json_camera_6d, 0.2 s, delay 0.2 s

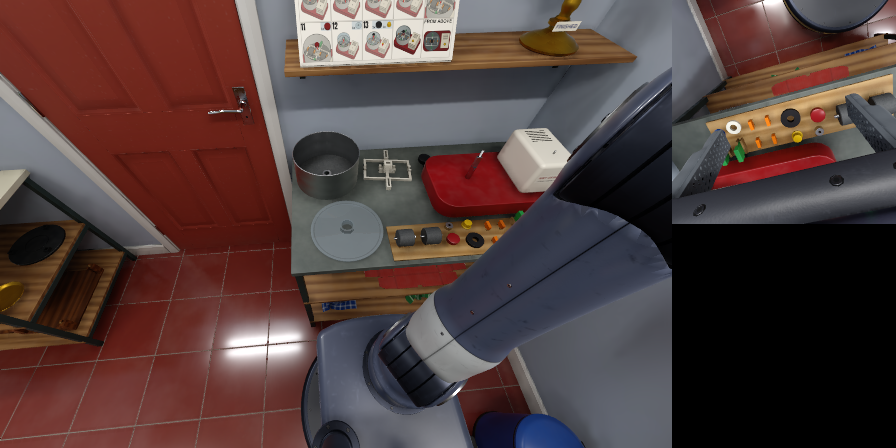R 467 -2 530, 0 57 82, -99 9 -6, 110. Base. Camera 773, 0 -57 -82
{"arm": {"position": [0.467, -0.002, 0.530], "rotation": [0.106, 0.816, -0.569, -0.994, 0.087, -0.060], "gripper": 0.110}, "base": [0.000, 0.000, 0.000]}

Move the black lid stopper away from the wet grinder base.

{"arm": {"position": [0.467, -0.002, 0.530], "rotation": [0.105, 0.816, -0.568, -0.994, 0.087, -0.060], "gripper": 0.110}, "base": [0.013, -0.061, -0.001]}
